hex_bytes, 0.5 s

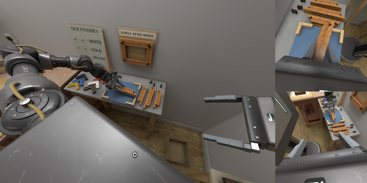R 216 266 113, -70 61 37, 37 -14 92, 110. L -115 532 452, 66 75 -6, -25 14 -96, 39. Camera 609, 0 78 62, 100 0 0

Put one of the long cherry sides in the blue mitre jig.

8007FF800800800800000761A567467A27F8838BC0
